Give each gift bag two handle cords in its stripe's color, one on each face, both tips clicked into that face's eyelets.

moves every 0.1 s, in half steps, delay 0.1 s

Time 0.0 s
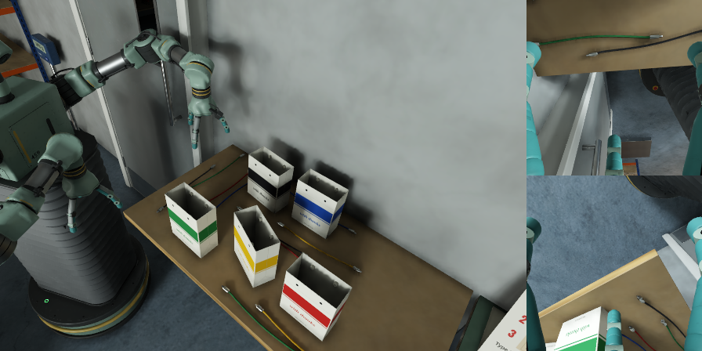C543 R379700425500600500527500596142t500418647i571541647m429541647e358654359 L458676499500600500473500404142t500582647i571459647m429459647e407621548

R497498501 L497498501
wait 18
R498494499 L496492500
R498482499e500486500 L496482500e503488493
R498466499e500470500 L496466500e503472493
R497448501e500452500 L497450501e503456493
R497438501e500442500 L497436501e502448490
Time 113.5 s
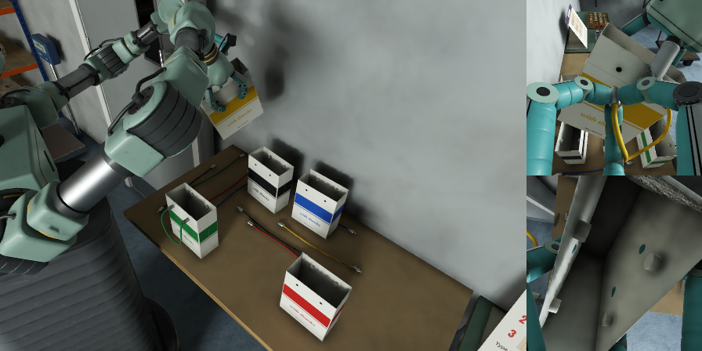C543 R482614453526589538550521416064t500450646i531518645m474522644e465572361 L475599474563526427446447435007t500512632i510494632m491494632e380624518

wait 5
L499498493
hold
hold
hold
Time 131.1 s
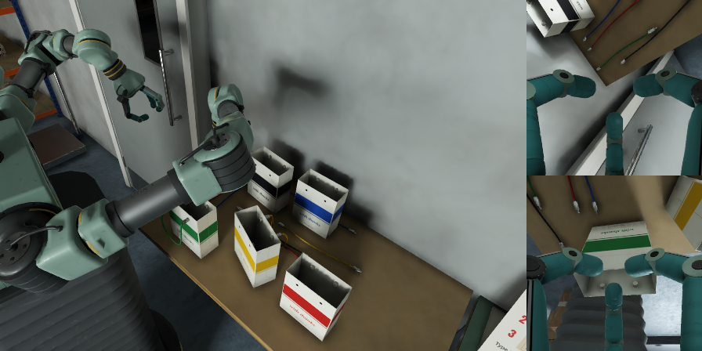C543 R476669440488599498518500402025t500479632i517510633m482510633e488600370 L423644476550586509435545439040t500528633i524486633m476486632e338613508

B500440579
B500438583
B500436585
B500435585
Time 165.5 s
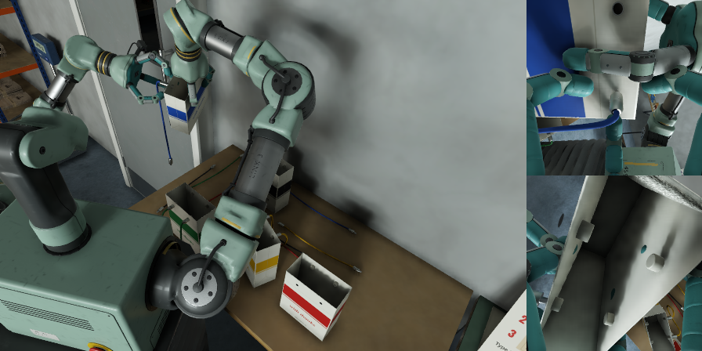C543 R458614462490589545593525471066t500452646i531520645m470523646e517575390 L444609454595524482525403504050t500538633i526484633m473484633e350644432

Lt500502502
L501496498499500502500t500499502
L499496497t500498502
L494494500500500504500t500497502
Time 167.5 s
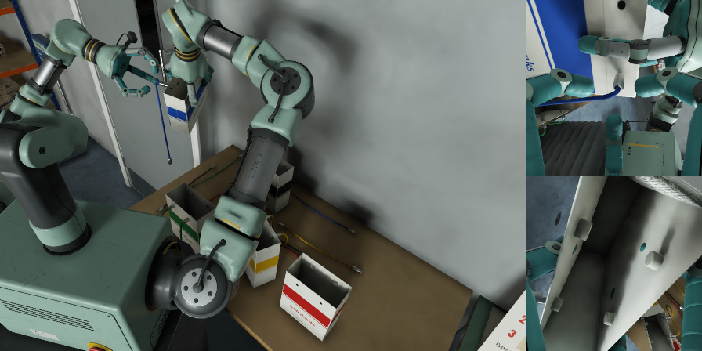C543 R457614461491589545593524472066t500451646i533518646m471523645e516575390 L435607456591534478535407501041t500529632i524485632m476486632e345634432

Lt500500501i502499502m498499502
hold
hold
hold
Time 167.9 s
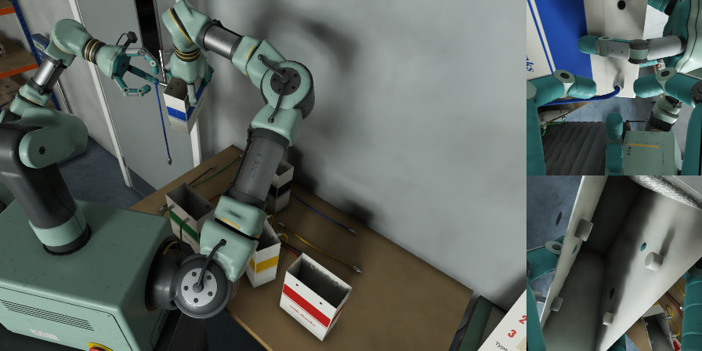C543 R457614461491589545593524472067t500451646i533518646m470522645e516575390 L435607456591534478535406501040t500528633i524486633m476486632e345634432

hold
hold
hold
L502498494
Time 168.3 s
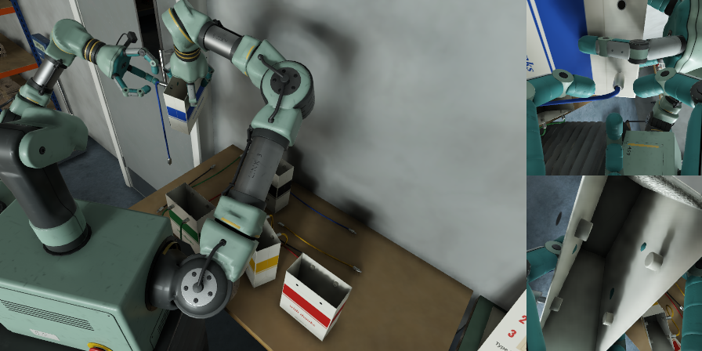C543 R457614461491589545593524472067t500451646i533518646m470522645e516575390 L435607456591534478535406501040t500528633i524486633m476486632e345634432

hold
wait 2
L506498496
L511498494501500498500t500495500i496502500m504502500
L519500490t500494500i496503500
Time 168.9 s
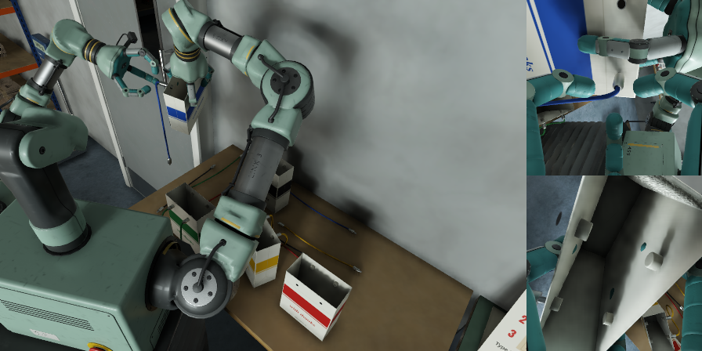C543 R457614461491589545593524472067t500451646i533518646m470522645e516575390 L436607456591534479535406501040t500528633i524486633m476486632e345635432

L525500491499498497500i496503500m504502500
L525502491t500497500i495503500m504502500
L521500491499498497500t500497500i495503500m504502500
L514500493501500498500i495503500m504502500
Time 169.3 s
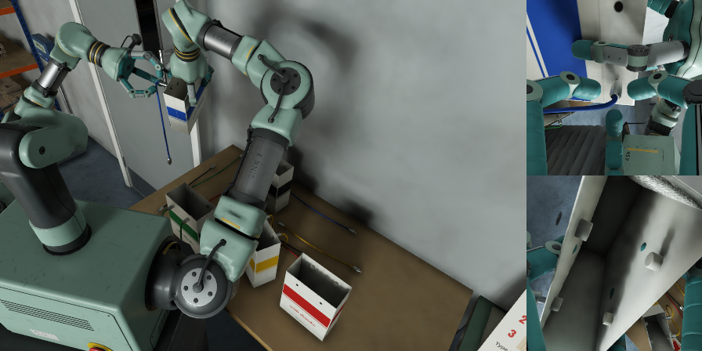C543 R457614461491589545593524472067t500451646i533518646m470522645e516575390 L439608455592533479534406502028t500522633i519489633m481489632e347636432

L507498494t500497500i495503500m504503500
Lt500496500i495503500m504503500
Lt500496500i495503500m504503500
Lt500496500i495503500m504502500
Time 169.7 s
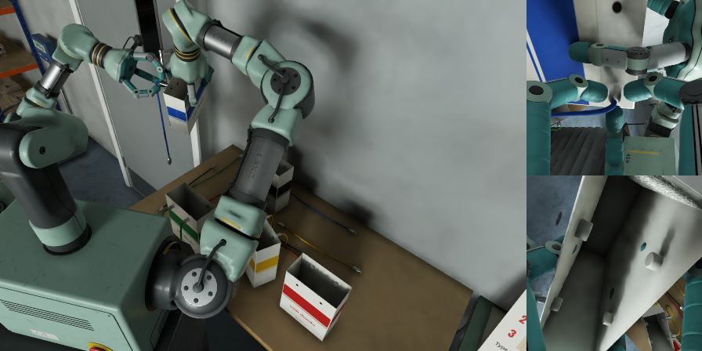C543 R457614461491589545593524472067t500451646i533518646m470522645e516575390 L440608454592532479533406502017t500518633i513493633m485492633e348637432

Lt500495500i495503500m504502500
Li499500499m504502500
Lt500495500m504502500
Lt500497497i494503496m504502497
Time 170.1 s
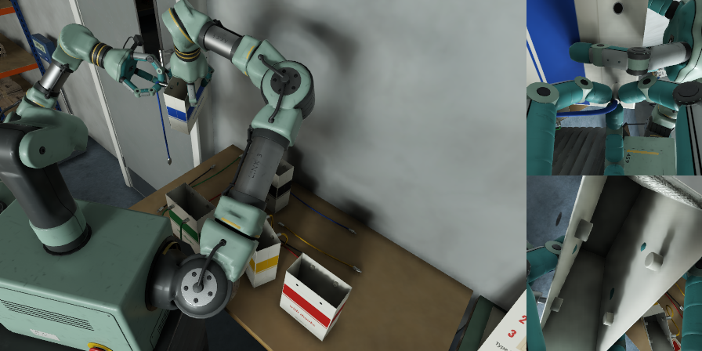C543 R457614461491589545593524472067t500451646i533518646m470522645e516575390 L440608454592532479533406502009t500513633i510494633m489494633e348637432

Lt500492494i486508490m510506491
Lt500488490i482511485m516510485
Lm515509487
hold
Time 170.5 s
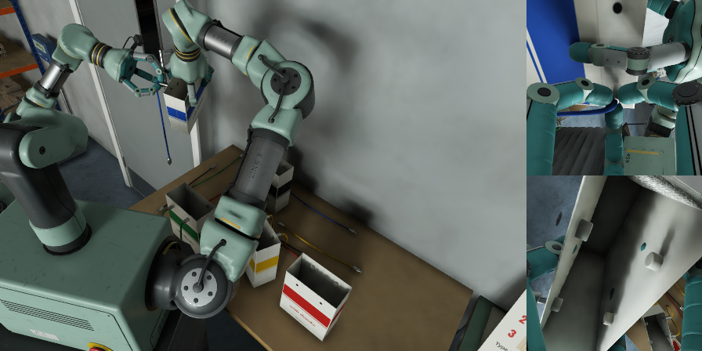C543 R457614461491589545593524472067t500451646i533518646m470522645e516575390 L440608454592532479533406502007t500512633i509495632m491494632e348637432

hold
L504498495
R501498496500502500500 L507498494
L514500493
R502498494 L518502492t500487490i482511485m516510486
R502496494500504500500 L525502491t500485488i480512482m518511483
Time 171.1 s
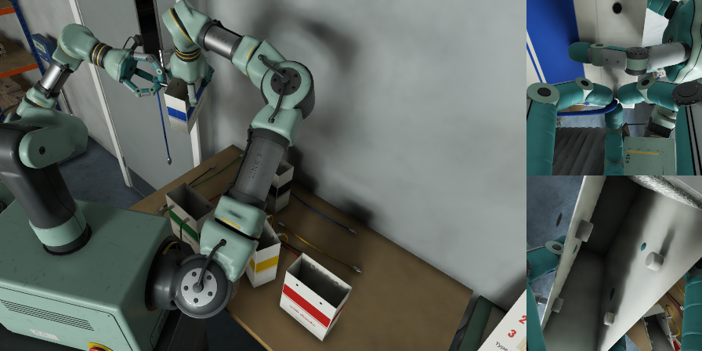C543 R458614461491589545593524471067t500451646i534519646m470523645e516575390 L441608454592532479533406502007t500512632i509494632m491494632e348637432

L528504490t500484487i479513480m520512481
Rt499512498m501486498 L528504490t500483486i478514479m521513480
L525504491
L523504492
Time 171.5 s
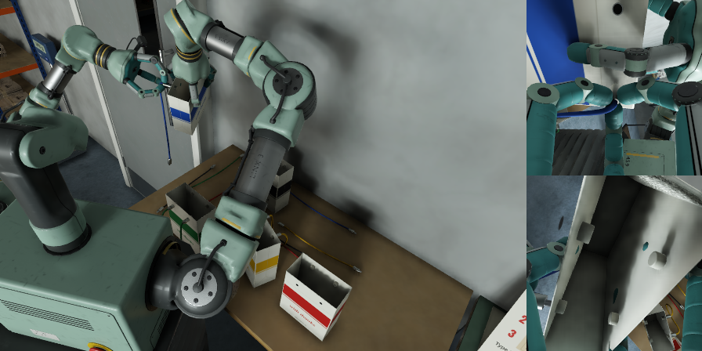C543 R459615461491589545592524470068t500453646i535520646m472526645e517575390 L443608454592532479533406502007t500512632i509494632m490494632e349637433

Rt500509499i491494498m504487498
hold
hold
L516502491
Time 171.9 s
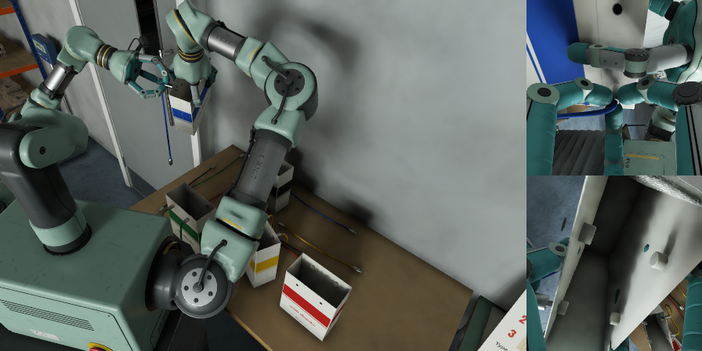C543 R459615461491589545593524471067t500455646i533522646m473528645e518575390 L444608454592532479533406502007t500512632i509494632m490494632e350637433

hold
hold
hold
hold
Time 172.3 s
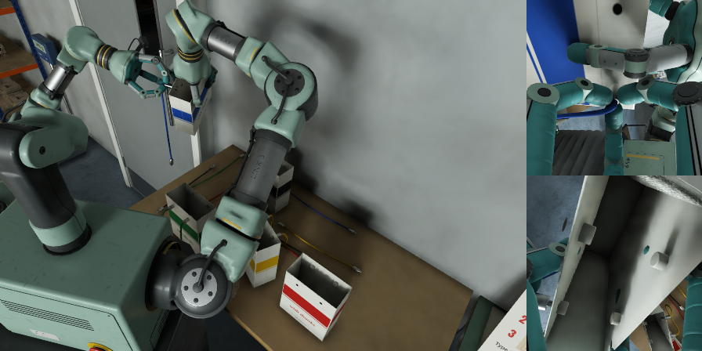C543 R459615461491589545593524471067t500455646i533523646m473529645e518575390 L444608454592532480533406502007t500512632i509494632m490494632e350637433

L518502492
L521504491
L523504490
L525504491
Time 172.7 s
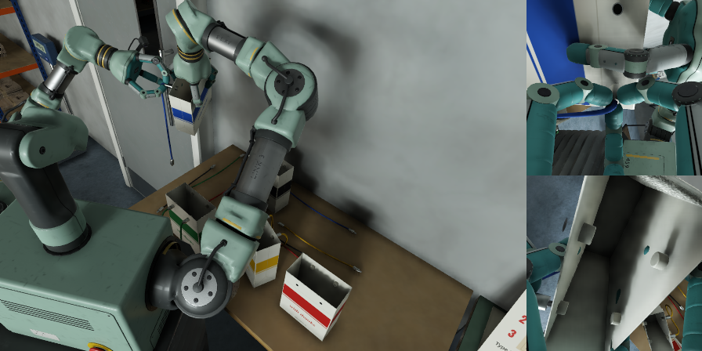C543 R459615461491589545593524471067t500455646i532523646m473529645e518575390 L444608454592532480533406502007t500512632i509494632m490494632e350637433

hold
hold
L518504492t500484487i477514478m521513480
L514502493
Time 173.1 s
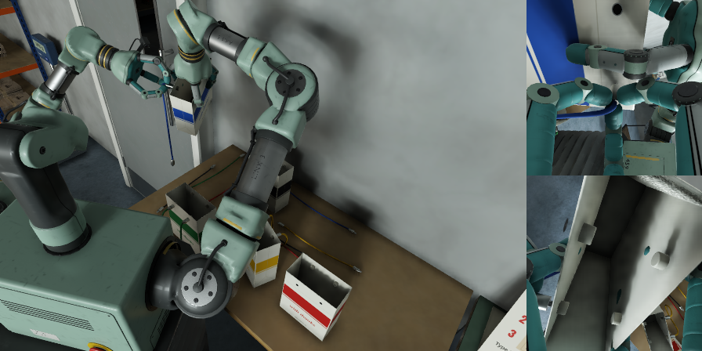C543 R460615461491589545593524471067t500455646i532524646m473530645e518575390 L445608454592532480533406502007t500512632i509494632m490494631e350637433

L502500494
L493498497
L483496500
L478494500
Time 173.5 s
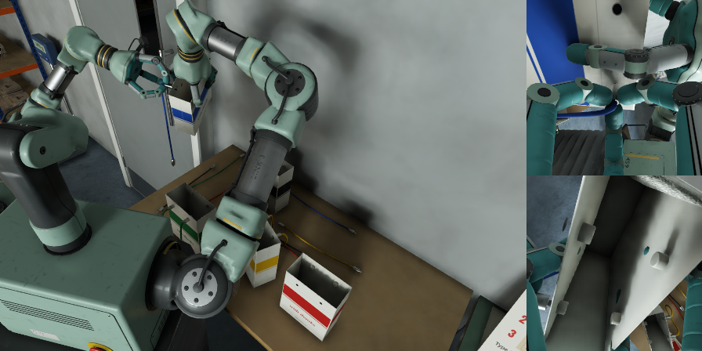C543 R459615461491589545593524471067t500455646i532523646m473529645e518575390 L444608454592532479533406502007t500512632i509494632m490494631e350637433

Rt500510499i496494499m504488499 L478494500
L483494500
R501498496500500500500i498495499m506492498 L490494498t500486489i481512482m517510484
R503498497
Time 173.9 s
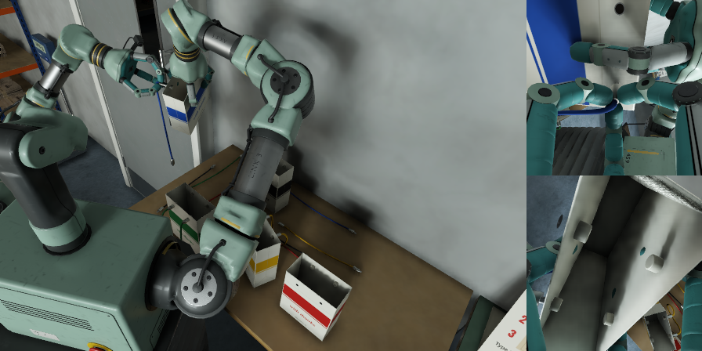C543 R457614461492589545592524470065t500451647i529521645m472523645e516575390 L440608454592532479533406502006t500512632i509494633m491494632e348637432

Ri501495500m504495499 Lt500485487i479513479m519511482
R505498498 Lt500483486i477514477m521512480
hold
Ri501493500m503496499
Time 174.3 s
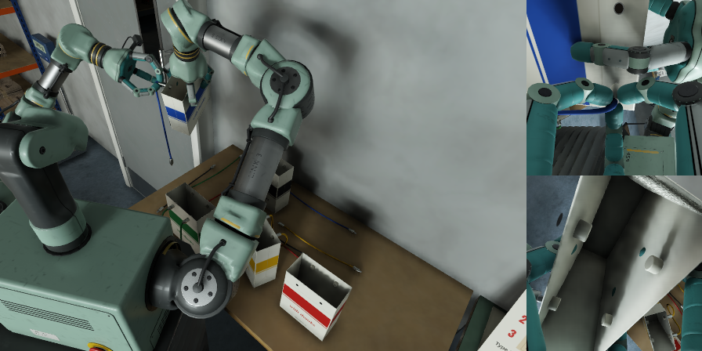C543 R457614461491589545593524471064t500451647i529520645m473523645e516575390 L440608455592532479533406502006t500512633i508494633m490494632e347636432

Lt500491493i487508490m512507491
Lt500500499i499500500m501500500
Lt500502500i501499500m499499500
L499496497t500503500i503498500m497498500
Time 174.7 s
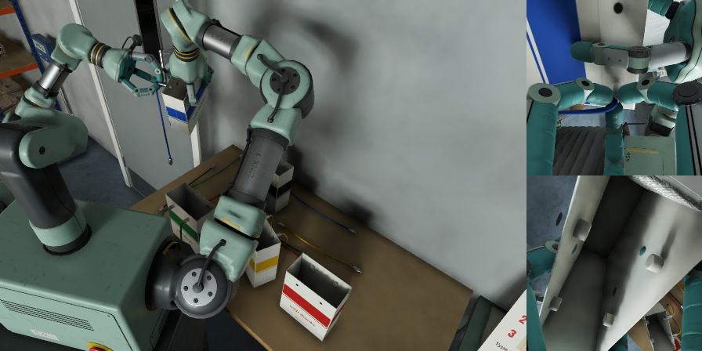C543 R457614461492589545593524470064t500451647i530520646m474524645e516574390 L440608454592532479533406502006t500512633i508494633m490494632e347636432

Lt500504500i504498499m496498499
Ri500492499 Lt500508500i508495500m493496500
Lt500514501i515492500m486492501
Lt500515500i515492500m486492501
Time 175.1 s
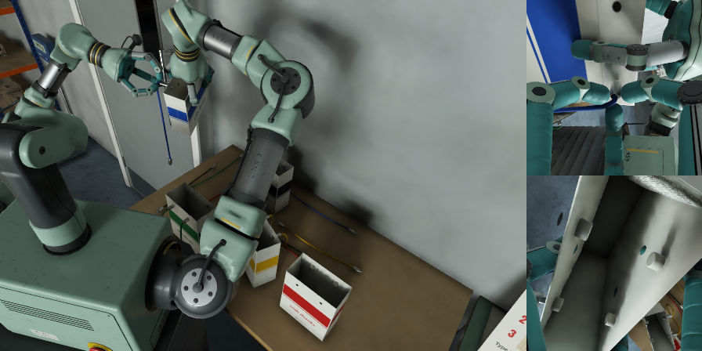C543 R458614461491589545593524470064t500452647i531520646m475525645e516575390 L439607455592532479533406502016t500517632i512492633m487492632e347636432

hold
hold
Lt500501500
hold
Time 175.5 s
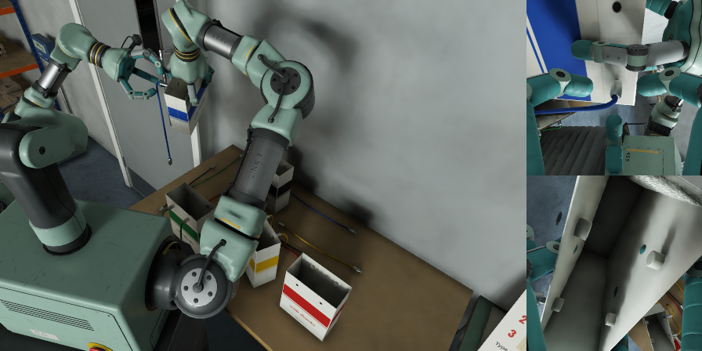C543 R458614461491589545593524470064t500452647i531519646m475525645e516575390 L439608455592532479533406502046t500532633i527484633m474485633e347636432

Lm499500500
hold
Ri500492499m500495500
L499496497
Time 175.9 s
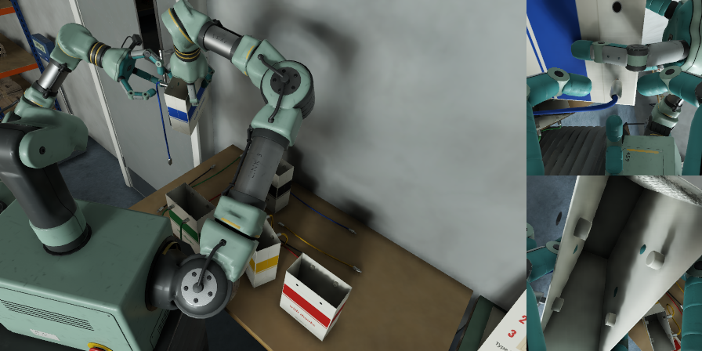C543 R458614461491589545593524470064t500452647i531519646m475525645e516575390 L439608455592532479533406502048t500532633i527484633m473484633e347636432

L487496499
L473494504499498502500
L459504505493496508500
R501496498500498500500 L455522505484490517500
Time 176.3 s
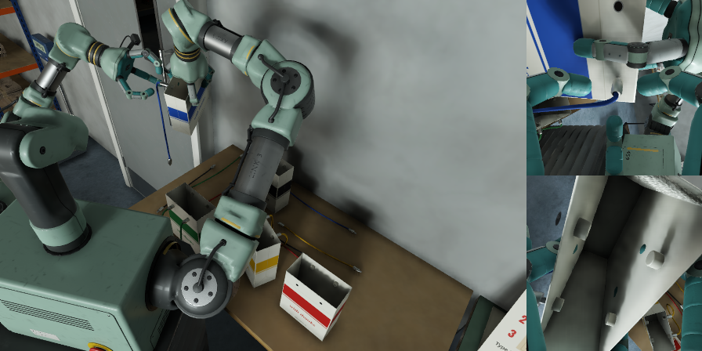C543 R458614461491589545593524470064t500452647i531519646m475525645e516575390 L437607455592533479534406502048t500532633i527484633m472484633e346636432

R500496500501496498500 L456552502473482530500
R499496502501492498500 L461580500466472542500e465502484
R499496502503488499500 L469602496458464552500
R499494504503486499500 L474616494454456555500
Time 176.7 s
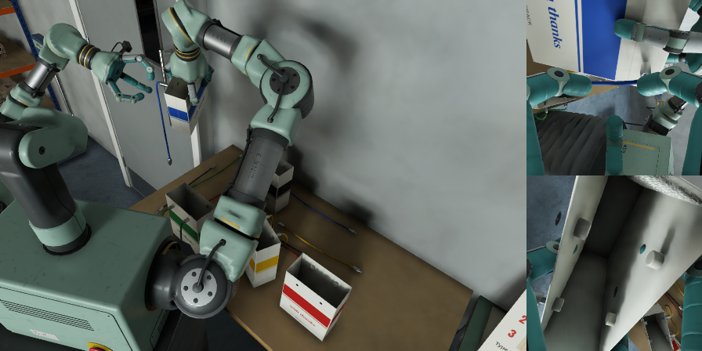C543 R457614462491589545593523472064t500452647i531519646m475525645e516575390 L429615456588543482546413518048t500532633i527484633m472484633e339635429

R499496502503488497500 L485622490456450556500
R499496502503490497500 L494626487459446555500
R500496500503492499500 L504626484462442552500i499501500m501500500
L514626482465438549500t500495499i493504497m508504497
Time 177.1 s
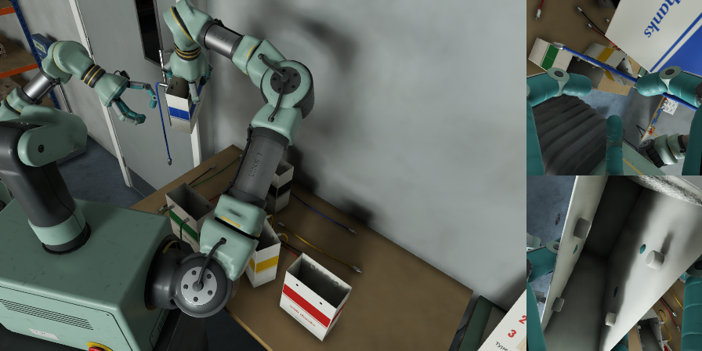C543 R457614463489589545595522480064t500452647i531519646m475525645e516575391 L425637456574567491560440553048t500532633i527484633m472484633e334636427

L518616481472442543500t500497500i497502500m503502500
R501496496 L519596484480450535500t500496498i494504497m506504497
R501496496500500500500 L513566488488464525500t500499500i501500501m499500501
L507538492494478515500m499499501
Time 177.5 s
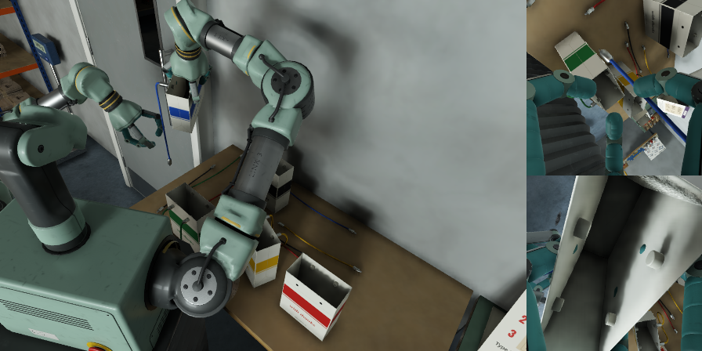C543 R457614463488588545596522482064t500452647i531519646m475525645e517575391 L427658454556583500549467581038t500528632i523487631m477487631e336639427

L502516494497490507500
Li501499501
hold
hold
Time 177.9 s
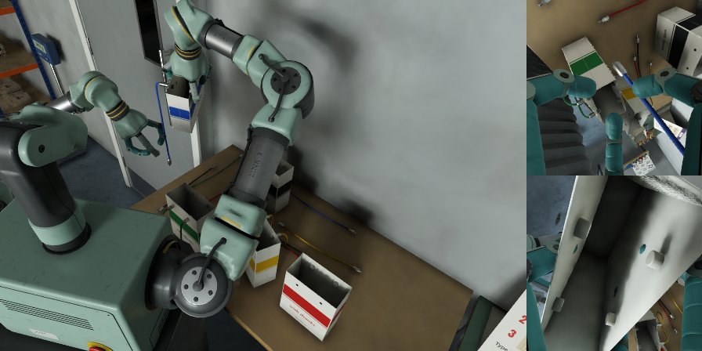C543 R457614463488588545596522482064t500452647i531519646m475525645e516575391 L428664453550587502543473586039t500528632i524486632m476486632e338640428

hold
hold
L505502498
L512508498502498501500
L520520499503498503500
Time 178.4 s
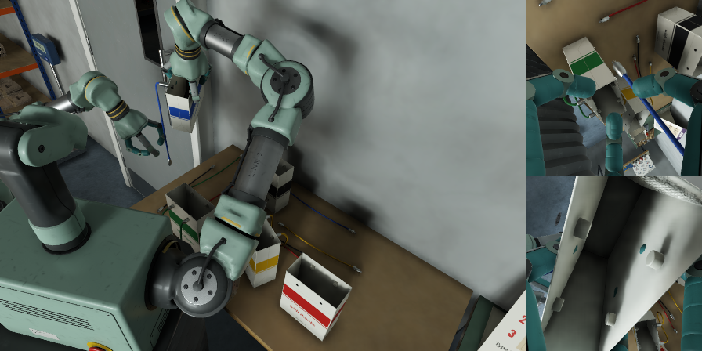C543 R457614463488588545596522482064t500452647i531519646m475525645e516575391 L428664453550587502543473586040t500528632i524486632m476486632e338640428

L528530500504496506500t500496500i497502500m503502500
L532538502504496506500t500495500i496502500m504502500
L536542502506496507500t500495500i496502500m504502500
L533538503i496502500m504502500
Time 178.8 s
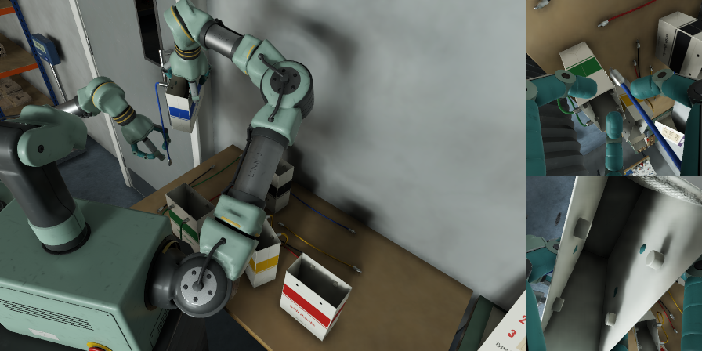C543 R456614463488588545596522482064t500452647i531519646m475525645e516575391 L432669454548588505542473587034t500525632i522487633m478487632e342642429

L528532500505498504500t500497500i496503500m504503500
L517520500503498503500i496503500m504503500
L510510497t500497500i496503500m504503500
Lt500497500i496502500m504502500
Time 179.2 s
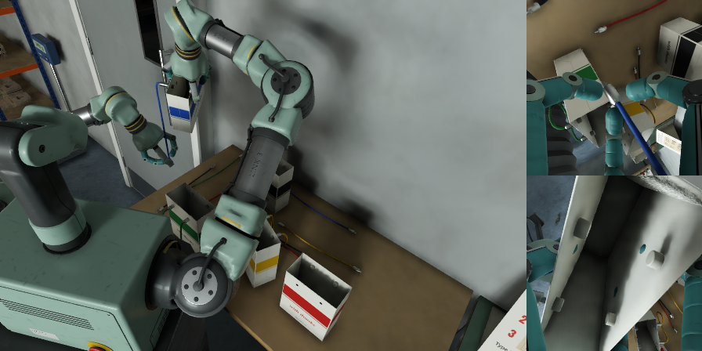C543 R457614463488588545596522482064t500452647i531519646m475525645e516575391 L436675455545589508541472587025t500521632i517490633m483490632e346644431

Lt500496500i496502500m504502500
Lt500496500i495502500m504502500
Lt500496500i496502500m504502500
Lt500496500i496503500m504502500
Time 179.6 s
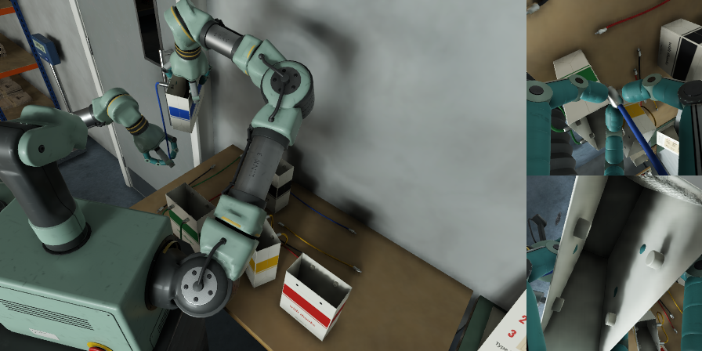C543 R457614463488588545596522482064t500452647i531519646m475525645e516575391 L437676455545589508541472587015t500517632i513493633m487493633e346644431

Rt500512498i499492499m499495500 Lt500498500i496503500m501500500
Lt500501500i498501500
Lt500494496i492504493m509506493
Lt500487491i485509485m517511485
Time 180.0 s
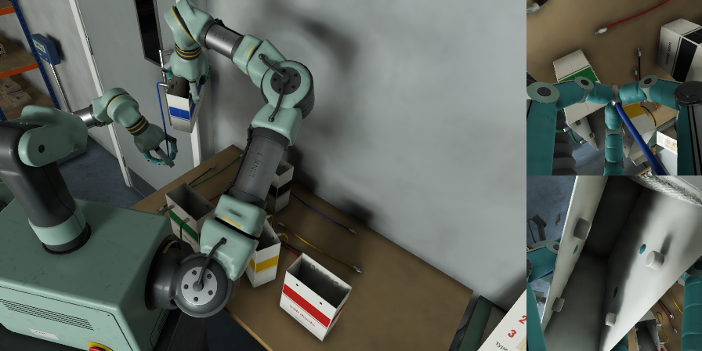C543 R457614463488588545596522482064t500452647i531519646m475525645e516575391 L437676455545589508541472587010t500515633i509495633m489493633e346644431

Lt500487491i485508486m517510486
Li486508489m516510487
hold
Li486508488
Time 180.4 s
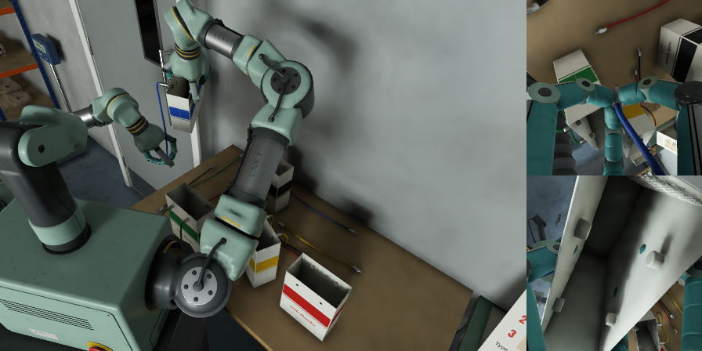C543 R457614463488588545596522482064t500452647i531519646m475525645e516575391 L437676455545589508541472587007t500513632i508495631m490494632e346644431

hold
L496494499503502499500
L487486501504506495500
L465470506510516491500
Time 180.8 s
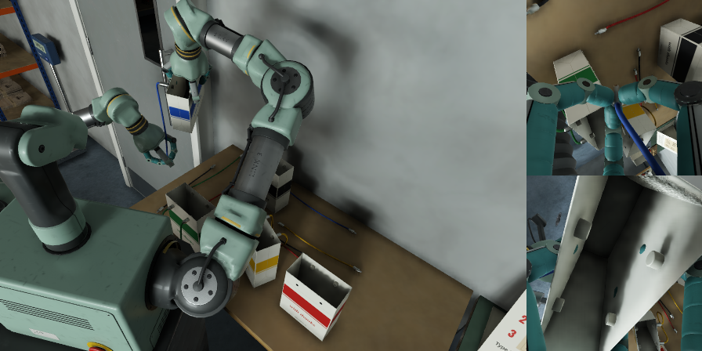C543 R457614463488588545596522482064t500452647i531519646m475525645e516575391 L436675455545589508542471586007t500513632i508495632m491494632e346644431

L442452509514528486500
L420432515523540481500
L410416520531550476500m515511486
L416404522540556471500t500487490i485510485m517512483e423490456
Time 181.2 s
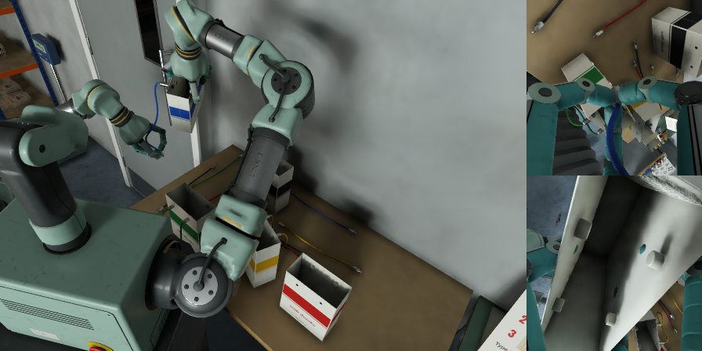C543 R457614463488588545596522482064t500452647i531519646m475525645e516575391 L427667457554584508553459575007t500513632i508495632m491494632e337643427

L435396523548562467500t500485489i483511483m519513481
L462390524557564467500t500483487i481512481m521514478
L486384524565566468500t500482487i479512479m522514478
L501380524572564466500
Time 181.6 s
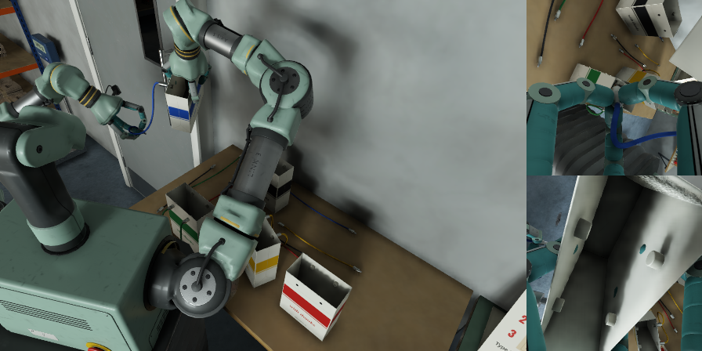C543 R456614463489588545596522482064t500452647i531519646m475525645e516575391 L416649462571570507563432537007t500513632i508495631m491494632e325640420

L507380525576562466500
L510382523578556467500
Rm498495501 L513386520577550469500
L523394518574542472500t500485490i482511484m519512483
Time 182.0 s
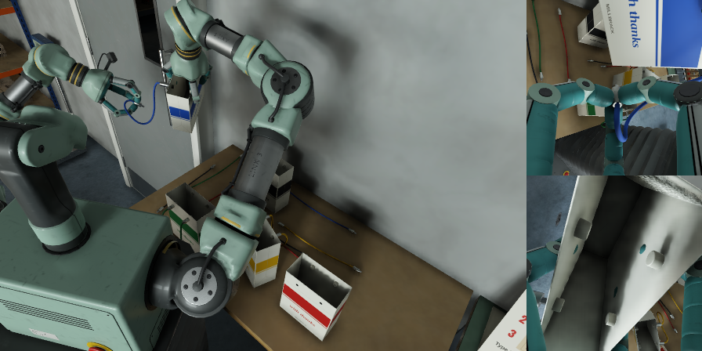C543 R457614463488588545596522482064t500452647i531519646m475525645e516575391 L417628467586551505551416481007t500513632i508495631m490494632e326638421

L538404513569534474500t500487491i484510486m517511485
L552414510561526477500
L562420506556522479500
L566428503550518483500
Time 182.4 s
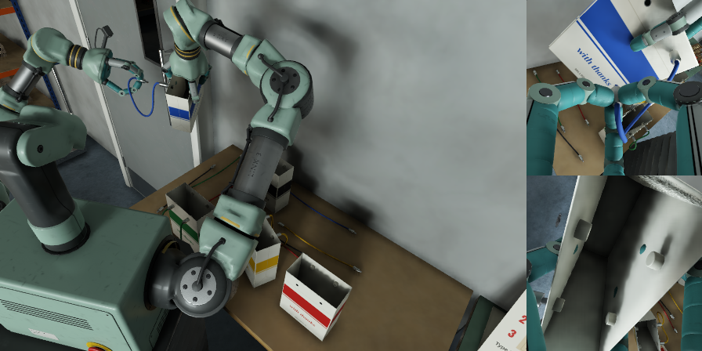C543 R456614463489588545596522482064t500452647i531519646m475525646e516575391 L424612469594535504531426440007t500513632i508495632m490494633e332636425

L564434502547516484500
L554446500539512488500
L541460499530508490500
L525472497519504495500
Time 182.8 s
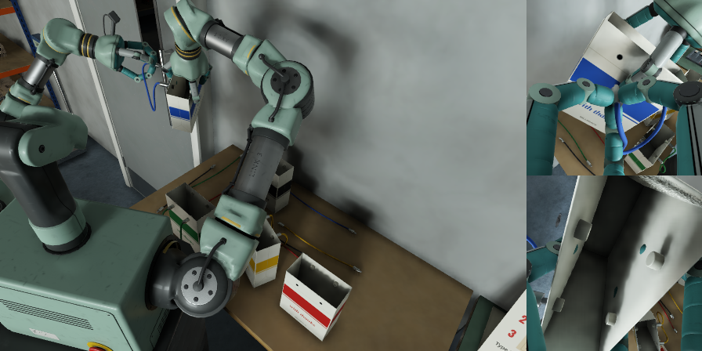C543 R457614463488588545596522482064t500452647i531519646m475525646e516575391 L434601470597526503518443420006t500513632i508495632m490494633e341633430

L512484496510502496500
hold
hold
hold
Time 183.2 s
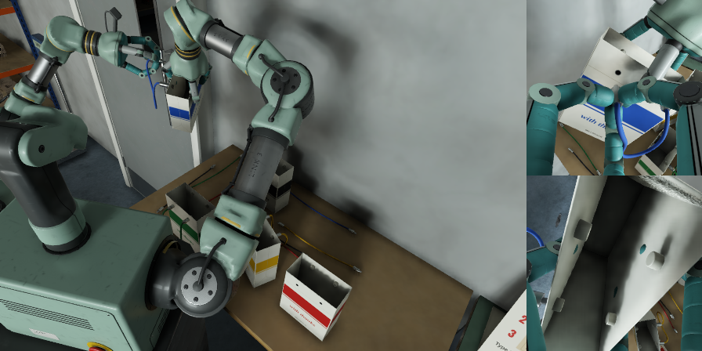C543 R457614463488588545596522482064t500452647i531519646m475525646e516575391 L436599470597523504516448416006t500513632i508495632m490494633e343633431

hold
hold
hold
hold
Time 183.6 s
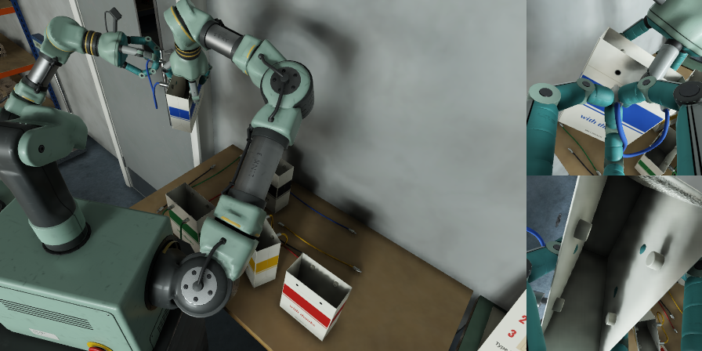C543 R457614463488588545596522482064t500452647i531519646m475525646e516575391 L436599470597523504516448416006t500513632i508495632m490494633e343633431

hold
hold
hold
hold
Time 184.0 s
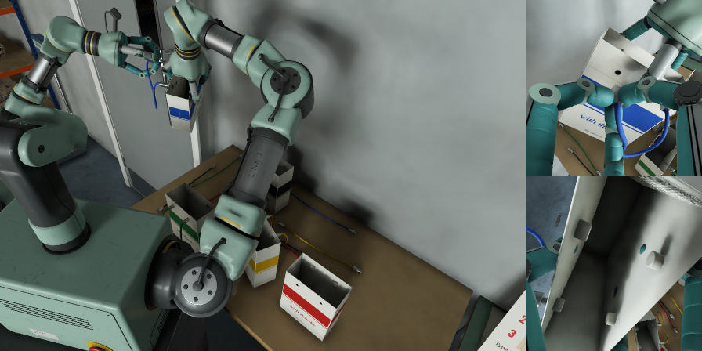C543 R457614463488588545596522482064t500452647i531519646m475525646e516575391 L436599470597523504516447416006t500513632i508495632m490494633e343633431

hold
hold
hold
hold
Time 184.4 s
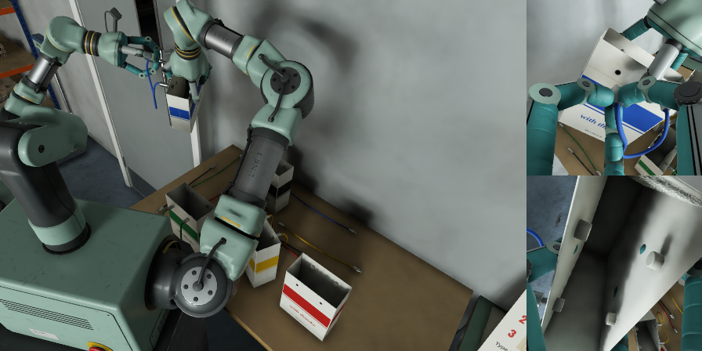C543 R457614463488588545596522482064t500452647i531519646m475525646e516575391 L436599470597523504516447416006t500513632i508495632m490494633e343633431

hold
hold
L503496497
L505498498499502502500
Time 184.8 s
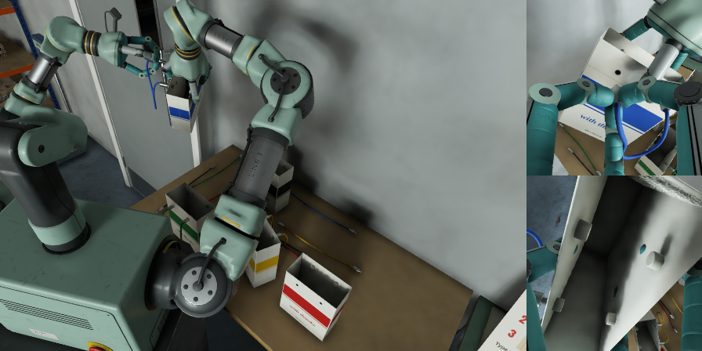C543 R457614463488588545596522482064t500452647i531519646m475525646e516575391 L436599470597523504516447416006t500513632i508495632m490494633e343633431

L508498497499504502500
L512498496498510499500
L518498499498512499500
L522500500498516499500
